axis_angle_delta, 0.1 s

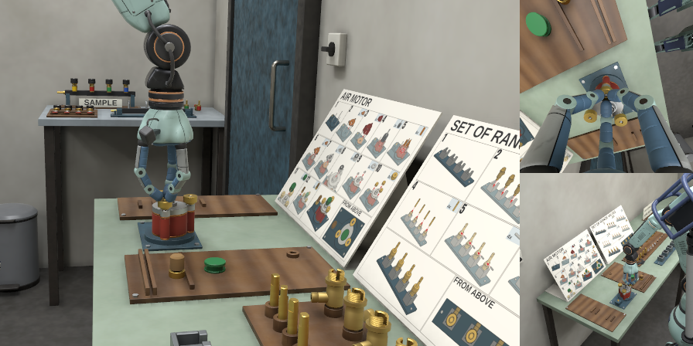R 351 -5 91, 0 0 -100, -56 83 0, 7, tips 0 -12 146, 10 5 146, -10 5 146. Base. Camera 225 -1052 364, 27 94 -22, 96 -26 4

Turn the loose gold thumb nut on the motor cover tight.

position: 0.1 -0.1 -0.6; rotation: 0.01 0.01 -1.00 29.0; gripper: 0.5; thumb: 0.0 0.2 -0.1; index: -0.2 0.0 -0.1; middle: 0.2 -0.1 -0.1
base: 0.0 0.0 0.0
